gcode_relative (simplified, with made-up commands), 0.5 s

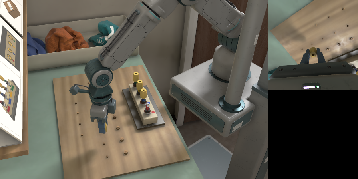R 127 553 92, 0 0 -100, 71 -70 0, 24. Base. Camera -543 916 867, 63 -46 -63, -59 -81 0

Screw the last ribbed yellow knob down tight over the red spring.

G91 G1 X-1.9 Y-75.5 Z20.4 A0.3 B0.2 C19.5 S18.2
